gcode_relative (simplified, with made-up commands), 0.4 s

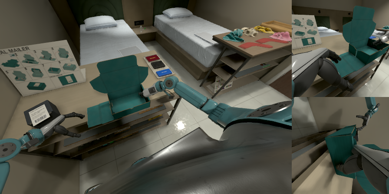R 516 -223 26, 61 0 -79, 3 100 2, 3, tips 14 47 122, 20 66 124, 4 65 125. L 442 186 80, -16 -63 -76, -96 26 -2, 86, tips 15 4 125, 21 -97 126, 4 -97 125. Base. Head -27 53. Camera 129 -32 563, 53 -27 -80, -45 -89 0

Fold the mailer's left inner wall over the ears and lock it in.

T1 G91 G1 X0.0 Y0.0 Z0.0 A0.0 B0.0 C0.0 S0.0
T2 G91 G1 X-23.4 Y32.1 Z-55.0 A-8.7 B3.0 C0.4 S86.2
